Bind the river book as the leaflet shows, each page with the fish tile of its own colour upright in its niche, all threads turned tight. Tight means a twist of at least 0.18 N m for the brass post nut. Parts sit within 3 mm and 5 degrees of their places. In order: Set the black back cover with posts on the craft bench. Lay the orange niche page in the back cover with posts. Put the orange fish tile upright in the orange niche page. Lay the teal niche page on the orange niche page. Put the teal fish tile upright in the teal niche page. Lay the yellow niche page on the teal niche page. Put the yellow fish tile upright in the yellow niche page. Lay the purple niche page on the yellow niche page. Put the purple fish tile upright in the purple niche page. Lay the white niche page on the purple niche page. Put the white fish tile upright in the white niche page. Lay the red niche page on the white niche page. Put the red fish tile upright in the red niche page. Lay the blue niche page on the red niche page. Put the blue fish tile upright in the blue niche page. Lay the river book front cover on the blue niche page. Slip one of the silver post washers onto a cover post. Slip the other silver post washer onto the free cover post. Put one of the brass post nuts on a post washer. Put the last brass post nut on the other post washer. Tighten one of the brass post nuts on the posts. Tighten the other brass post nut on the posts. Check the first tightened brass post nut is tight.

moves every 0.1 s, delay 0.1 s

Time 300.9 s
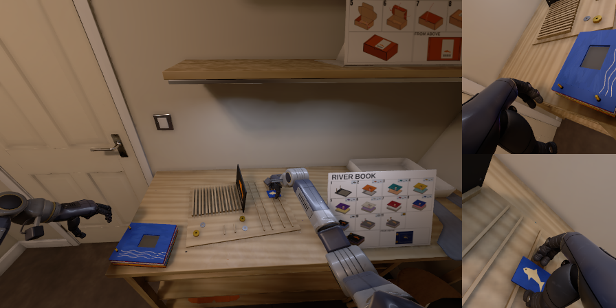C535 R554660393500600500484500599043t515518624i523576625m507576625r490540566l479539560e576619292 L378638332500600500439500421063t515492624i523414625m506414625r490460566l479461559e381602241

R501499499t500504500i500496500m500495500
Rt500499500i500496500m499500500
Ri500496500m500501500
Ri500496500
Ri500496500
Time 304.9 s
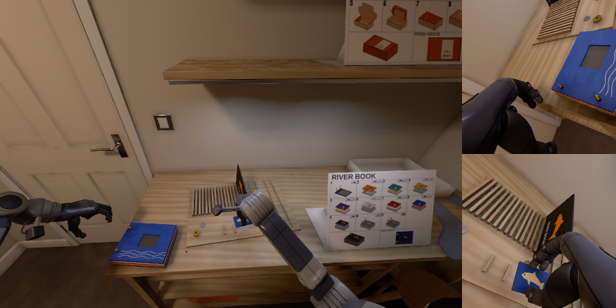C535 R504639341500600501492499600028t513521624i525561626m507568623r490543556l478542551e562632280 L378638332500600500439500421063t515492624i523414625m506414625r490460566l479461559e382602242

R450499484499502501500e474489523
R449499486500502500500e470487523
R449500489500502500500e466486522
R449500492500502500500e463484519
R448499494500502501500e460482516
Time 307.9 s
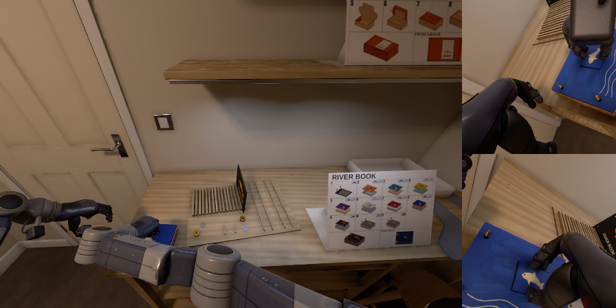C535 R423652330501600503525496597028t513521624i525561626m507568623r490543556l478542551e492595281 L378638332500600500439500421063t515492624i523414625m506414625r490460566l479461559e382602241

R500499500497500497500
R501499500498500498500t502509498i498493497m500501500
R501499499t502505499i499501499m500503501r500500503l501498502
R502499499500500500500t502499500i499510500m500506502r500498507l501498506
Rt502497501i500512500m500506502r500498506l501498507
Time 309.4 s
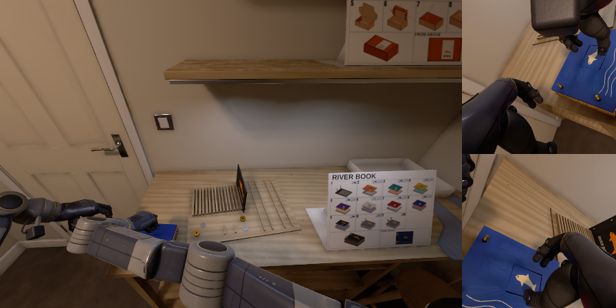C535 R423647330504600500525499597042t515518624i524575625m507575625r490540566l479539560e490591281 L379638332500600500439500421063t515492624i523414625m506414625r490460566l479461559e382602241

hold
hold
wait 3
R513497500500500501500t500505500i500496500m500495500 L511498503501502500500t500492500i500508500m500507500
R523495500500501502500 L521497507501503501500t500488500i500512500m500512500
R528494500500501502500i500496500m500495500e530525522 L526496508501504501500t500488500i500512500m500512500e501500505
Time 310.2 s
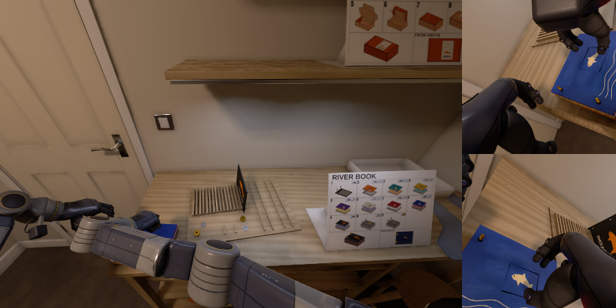C535 R428646330503600500526499597036t515521624i524572625m507572625r490540566l479539560e497597286 L383638334499600501437500422051t515486625i524420625m506420625r490460566l479461559e383603243

R528493500500501502500t500504500i500496500m500497500 L526496508502504501500t500489500i500512500m500512500e501500505
R534492500500501503500t500503499i500499500m500498499l500500499 L531495510502505502500t500490500i500512500m500512500e502501509
R543490500501501504500t499502500i500498500m500499500l501500500 L541495514503506502500t500490500i500512500m500512500e504502514
R552488501501502504500t500503500m500498500 L548494517503507502500t500489500m500510500e505501518
R556487502501502504500t500500501m500500501 L552493518503508502500t500493500i500506500m500505500e506500522
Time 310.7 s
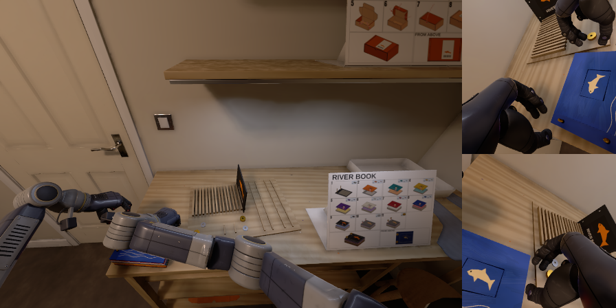C535 R448641331496600502528499596029t515525624i524569625m507568625r490540566l479539560e518612294 L402636341496600505429501429018t515471625i524438626m506438625r490460566l479461559e384603248

R556487501500502504500t500503500i500499500m500498500l500500499 L553493518503509502500m500503500e506499524
R555487501500502504500t500499500m500501500l499500500 L552493518504508502500t500498499e507497526
R555488501501501504500 L551493518504508502500t500492498i499504499m500505499r500500499l500500499
R555488501501501504500 L551494518503508502500t500497499i500502499m500501499r500500499l500501500
R555487502500502504500l501500500 L552494518503508503500t500493498i500504499m500503499r500500498l500500499
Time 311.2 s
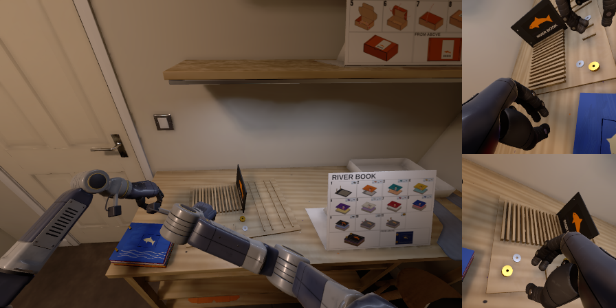C535 R477634332487599504530501595028t515525624i524568625m507568625r490540566l478539560e541624292 L430632353493599511419501442004t515462623i523443625m506444625r490460565l479461559e388601263

R555487502500502504500i500501500l501500500 L552493518504508502500t500502501i501498501m500498501r500500501l500500501e514492532
R555487502501502504500 L551493518504508502500t500503501i500498501r500500501e516490533
R555487501501502504500 L551493518504508502500e520490534
R555487501501502504500 L552494518504508502500e524490534
R554488501501502504500 L552494517503508502500e527489533
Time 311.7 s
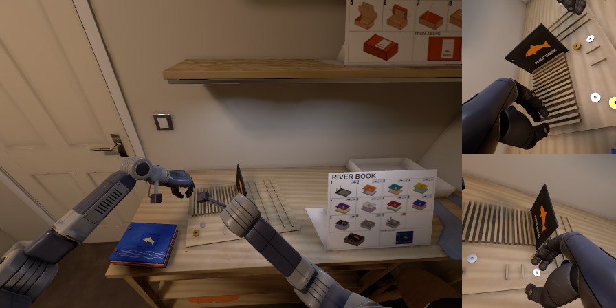C535 R506626334478597506534502594029t515525624i524569625m507569625r490540566l479539560e558631281 L458629364491598519411501455008t515465624i523442626m506442625r490460566l479461560e398596281

R554488501501502505500 L551494517503509502500e531489532
R554487501500502505500 L551493518504509502500e533488530
R554487501500501504500 L551493518504508502500
R554488501501501504500 L551494518504508502500
R554488501501502504500 L551493518504508502500
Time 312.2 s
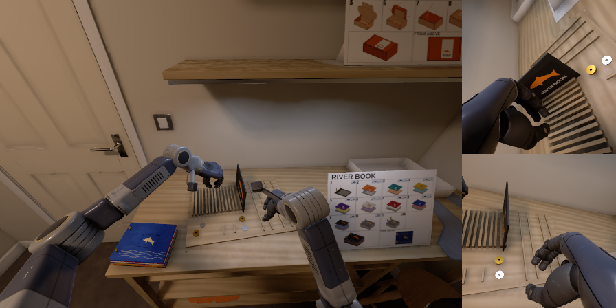C535 R536620335469595508536504593029t515525624i524569625m507569625r490540566l479539560e567635271 L486626375491596526405499470008t515465624i523442626m506442625r490460566l479461560e417589298

R553487501501502504500e517497495 L550493518504508503500
R553487501501502505500 L550494518504508502500
R554487501501502505500 L550494518504508502500
R553487501501502504500 L538495513503506502500
R553487501501502504500 L518497505
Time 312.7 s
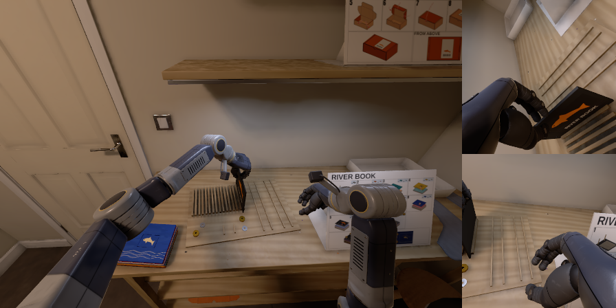C535 R565613336461592510539506592029t515525624i524569625m507569625r490540566l479539560e576632269 L512623385490594532401495484008t515465624i523442626m506442625r490460566l479461560e444581306

R552487501501502504500
R551487501501502504500 L496498499501500499500
R539490500500501504500
R519495499500501502500
L500500498
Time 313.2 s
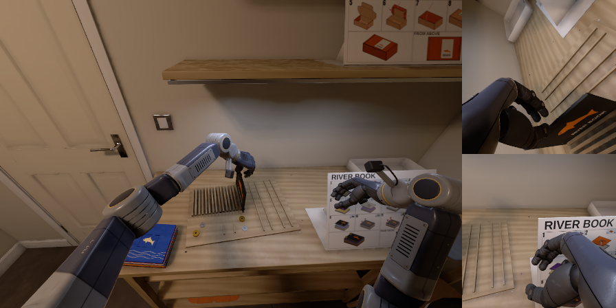C535 R588608337455588512540508591029t515525624i524569625m507569625r490540566l479539560e585627272 L512623385491594533401496484008t515465624i523442626m506442625r490460566l479461560e444581307

hold
hold
hold
hold
R497499500 L498499498e499496501
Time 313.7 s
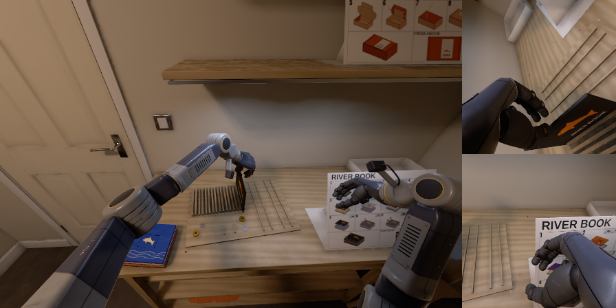C535 R588608337455588512541508591029t515525624i524569625m507569625r490540566l479539560e585627272 L513623385491594533401496484008t515465624i523442626m506442625r490460566l479461560e444581306

hold
R497499499
hold
hold
hold
L498510501
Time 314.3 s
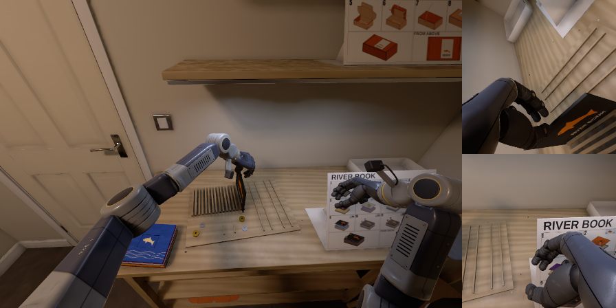C535 R587608338455588512541508591029t515525624i524569625m507569625r490540566l479539560e585627272 L512623385491594533401496484008t515465624i523442626m506442625r490460566l479461560e443580307

L497519504
L497517503
L498509501
L497505501
L497504500
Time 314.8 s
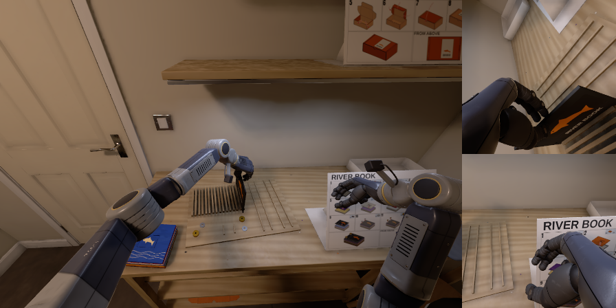C535 R587608338455588512541508591029t515525624i524569625m507569625r490540566l479539560e585627272 L511630387491594533401496484008t515465624i523442626m506442625r490460566l479461560e446583306

hold
hold
Lt500496500i500505500m500505500
Li500506500
Lt500496501i500506500m500506500
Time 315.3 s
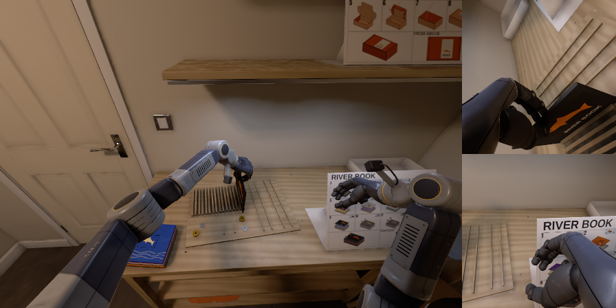C535 R587608338455588512541508591029t515525624i524569625m507569625r490540566l479539560e585627272 L511631388491594533401496484005t515463624i524444626m506444626r490460566l479461560e446584306

Lt500498499i500503499m500502499
Lt501490496i499505497m500504497r500500498l500500498
Lt502482493i498507497m499506496r500500497
Lt502481492i498508496m499507495l501500497
Lt502482493i498509496m499508496r500500497l501499497
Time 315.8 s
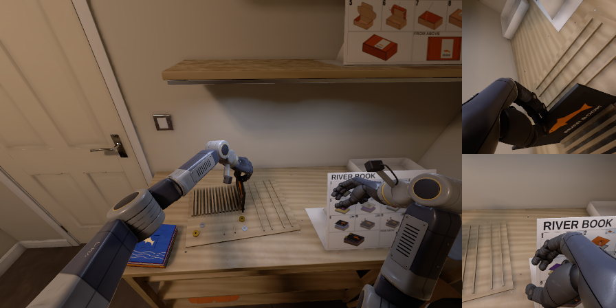C535 R587608338455588512541508591029t515525624i524569625m507569625r490540566l479539560e585627272 L511631387491594533401496484000t515461624i524446626m506446625r490460564l479461558e446584306

Lr500500497
Lr500500497l501500498
Lr500500497l500500498
R497499499e502500498 L499496498
R483498501501500502500 L500484497499500500500r500499497l500500498
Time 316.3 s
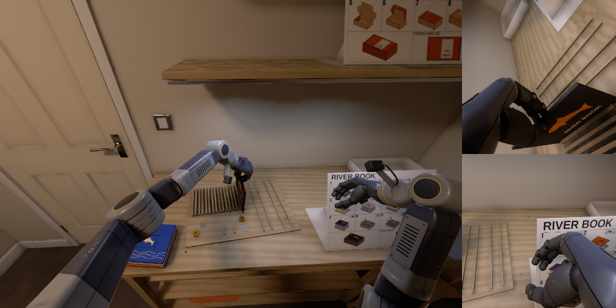C535 R586608338455588512541508591029t515525624i524569625m507569625r490540566l479539560e585627271 L511631387491594533401496484000t515461624i524446625m506446625r490460559l479460554e446584306

R469496502501501504500 L501470493498500500500
R462496503501502504500 L503465479493500499500l500499498
R461496503501502504500 L504467465487499498500
R461496503501501505500 L505470457483499497500r499499499e491487502
R462496503501501505500 L506472454482499497500
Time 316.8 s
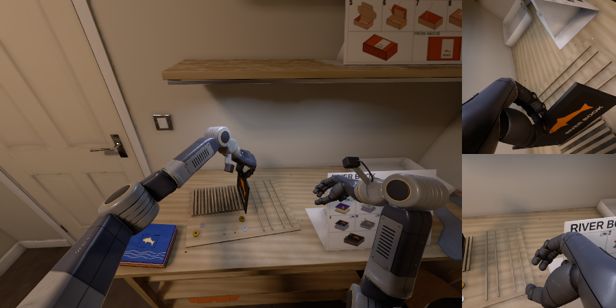C535 R567606340449584515543510590029t515525624i524569625m507569625r490540566l479539560e579630273 L514615374493598516401496484000t515461624i524446625m506446625r490459557l478459552e442577307

R462496503500502505500 L507473453481500498500
R462496503501502505500 L505474454481499498500r500499499l500499499
R462496503501501504500 L500476459482497497500
R462495503501501504500 L493480466482495496500
R462495504501502505500e492499507 L479489481484491497500
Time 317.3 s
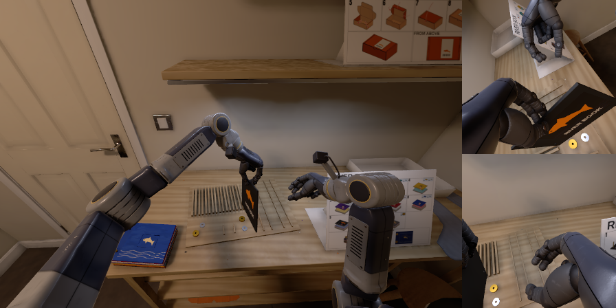C535 R546604343442579518544512589029t515525624i524569625m507569625r490540566l479539560e572630277 L515602351499599483402496481000t515461624i524446625m506446625r490458556l478458551e437576307

R462496504501502505500 L467497496488486497500
R462496503501501505500 L460503507490484497500e470509492
R461496503501501504500 L458505511491483498500e472506492
R462496503501502504500 L457506513491483499500e474506490
R463496503501502505500 L457506512492484498500e476507490
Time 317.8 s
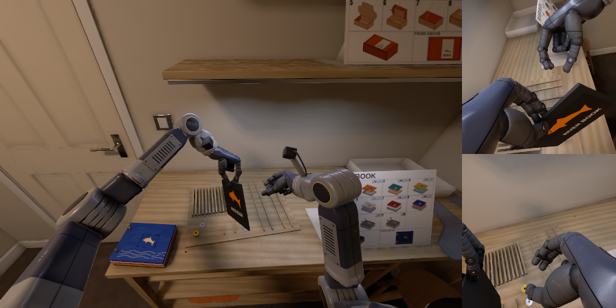C535 R526602345436574521546515587029t515525624i524569625m507569625r490540566l479539560e567630282 L495603353511593466412494454000t515461624i524446625m506446625r490458556l478458551e422581302

R463496503501501505500 L457506512492484498500e478506490
R462496503501501505500 L458505512492483499500
R463496503501502505500 L457506513492483499500
R463496503501502505500 L457506512492483498500
R463496503501501505500 L457506512492483498500
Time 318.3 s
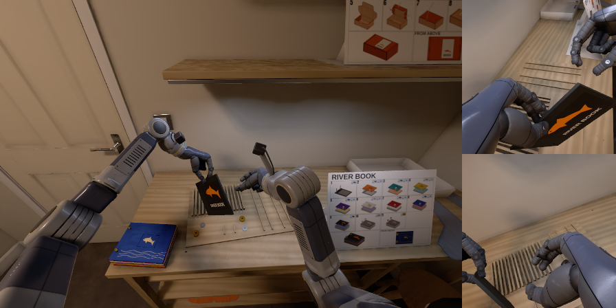C535 R505599347430567524547518586029t515525624i524569625m507569625r490540566l479539560e559628287 L472606360528587458430488429000t515461624i524446625m506446625r490458556l478458551e411584296

R463497503501501504500 L458506512492483499500e487498492
R463496503501502504500 L458506512492484499500e489496493
R466496503501502505500 L461505511493485499500e492497495
R480498501 L476503506496490499500e494497497
L493500501e499498500
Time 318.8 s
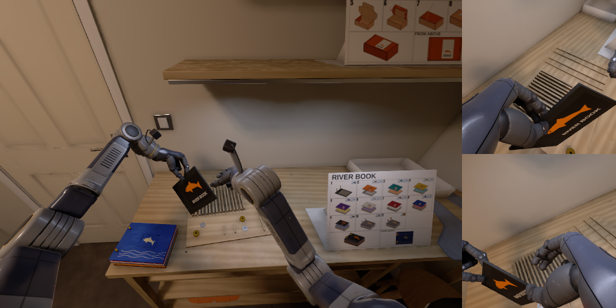C535 R487598349426562526548521585029t515525624i524569625m507569625r490540566l479539560e551625291 L452610366542580457452479415000t515461624i524446625m506446625r490458556l478458551e405583292

R502499499
hold
hold
hold
L501499499
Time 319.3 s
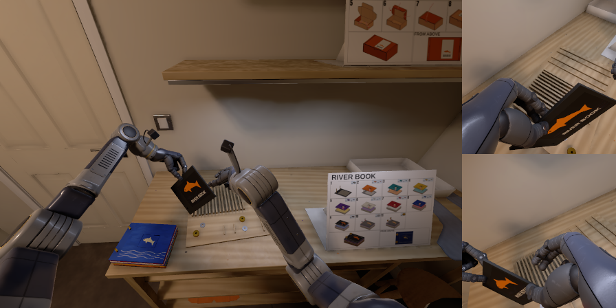C535 R487598350426562526548521585029t515525624i524569625m507569625r490540566l479539560e551625291 L452610366542580457452479415000t515461624i524446625m506446625r490458556l478458551e404584292

R502499499 L502499499
hold
hold
R501500499
hold
R494505501501501501500t500504500i500496500m500496500
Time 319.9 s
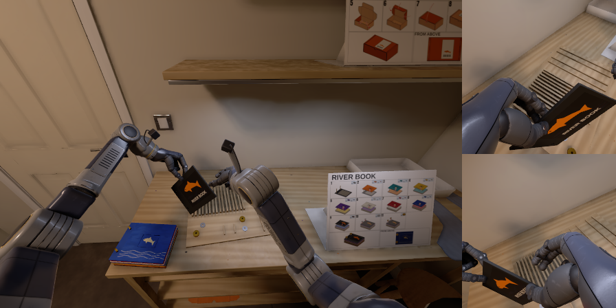C535 R487598350426562526548521585029t515525624i524569625m507569625r490540566l479539560e551625291 L452610366542580457452479415000t515461624i524446625m506446625r490458556l478458551e405584292

R482516504502501504500
R477520506502501504500
R480517505t500506499m500497499
R487510503501501501500t500501500m500499500
Rt500505499i499498500m500497499r500500499l500500499e501500501
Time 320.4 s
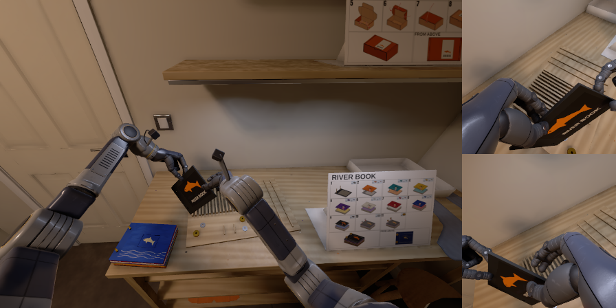C535 R478606353424558529548521585019t515531624i524565625m507564625r490540566l479539560e549629286 L452610366542580457452479415000t515461624i524446625m506446625r490458556l478458551e405584293

Rt500498500i500499500m500501500r499500500l500501500
R502499499l500500501
Rt500502501i500496501m500496501r500500501l500500501
Rt500503501m500496501
Rt500504500i500495500m500495500
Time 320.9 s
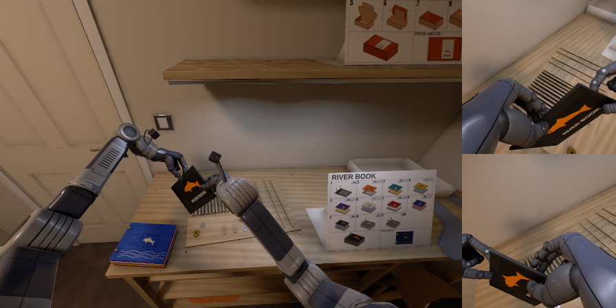C535 R477606353424558530549521585016t515531624i524563626m507562625r490540566l479539560e550628287 L452610366542580457452479415000t515461624i524446625m506446625r490458556l478458551e405584292

Rt500505500i500493500m500494500
Rt500505500i500493500m500494500
Ri500494500m500495500
Rt500505500i500494499m500494500
Rt500506498i499496498m499497498r500500499l500500499
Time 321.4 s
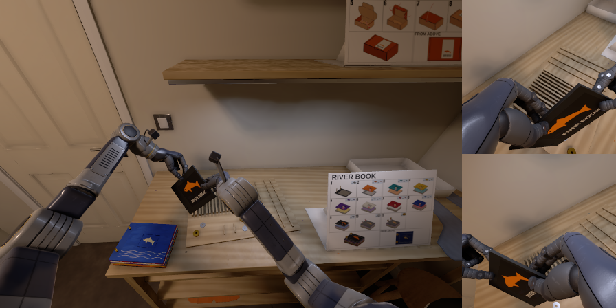C535 R477606353424558530549521585003t515536625i524554626m507555626r490540566l479539560e550628287 L452610366542580457452479415000t515461624i524446625m506446625r490458556l478458551e405584292

Rt501515494i498492497m499494496r500500497l500500497
Rt503525489i497489495m499490494l501500497
Rt503525489i497487495m499489494r500500497
Ri497486494m499488494r500500497l501501497
Rr500500497
Rr500500497
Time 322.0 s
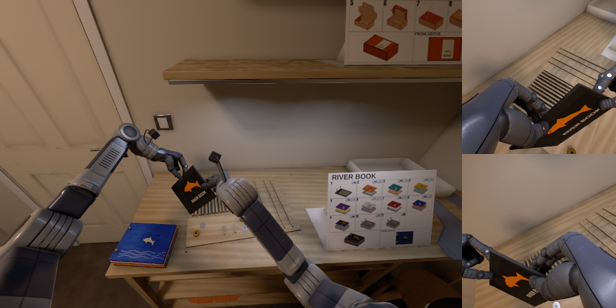C535 R477606353424558530549521585000t515539624i524553626m506553625r490540562l479540556e550628287 L452610366542580457452479415000t515461624i524446625m506446625r490458556l478458551e405584292

Rt503525489r500500497l500500498
hold
Rr500501497l500500498
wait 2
Rr499501499l500501499 Lt501491497i499505499m500504499
Lt501500500i500501500m500501500
Lt500502500i500499500m500499500
Rm498489494r500501499l500501499 Lt500502500i500497500m500497500
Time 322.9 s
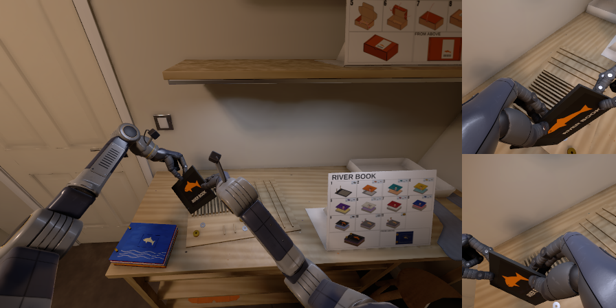C535 R477606353424558530549521585000t516538624i525553626m507553625r490541557l478541552e550628287 L452610366542580457452479415002t515463624i524446626m506446625r490458556l478458551e405584292

Lt500503500i500495500m500496500
Lt500505500i500493500m500493500r500501502l500501501
Lr500503503l501503503
Lr500501506l500501504
Lr500501504l500501503
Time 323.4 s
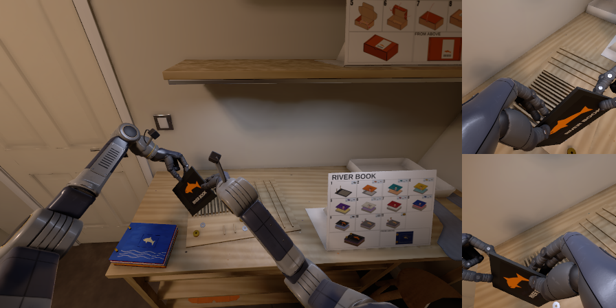C535 R477606353424558530549521585000t515538624i525553626m504553625r490542556l478542551e550628287 L452610366542580457452479415015t515468624i524439625m506438625r490460558l478460553e405583293

Lr500500503l500499504
R498499495497501503500 L492496499501500501500t500508500i500492500m500492500r500500502l501501504
R492500489492503508500 L476489499503501503500t500516500i500484500m500484500r500500502l501501504
R487500485489504512500 L463489493505502504500t500522500i500477500m500480500r500500502
R485499484488505513500i495486494r500501500 L456498484507503505500t500517500m500483500r500500502
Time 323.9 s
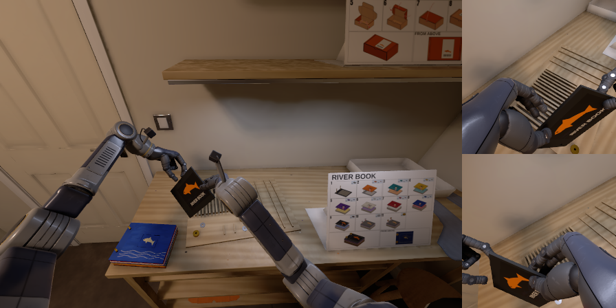C535 R474607350420554527549531581000t515538624i525553626m504553625r490542556l478542551e547628286 L445607366539583459452481415037t515479624i524427626m506427625r490460563l479461559e401581290

R484499485487505512500 L453505479508503506500r500500502e474505476
R485499486487505512500 L453507478508503507500m500496500r500500502e475505474
R485499486488505512500 L454508478508504507500e478506473
R486499485488504513500 L454508478508504506500e481507473
R486499485487504513500 L454507478508504506500e483506473
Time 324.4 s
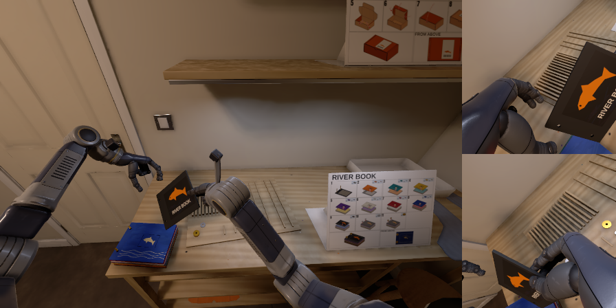C535 R465606342412541524546560565000t515538624i521553626m504552624r490543556l478542551e541628286 L419610356527592471448488415063t515492624i524414626m506414625r490460566l479461559e388585275

R485500485487505512500 L454506478508503506500
R485501485488505512500t503525489m501491496 L454506478508503507500
R486504485488505513500 L454506478508504507500
R486507486488505513500 L454506478508504506500
R486510486487504513500 L454507478508503506500e490501476
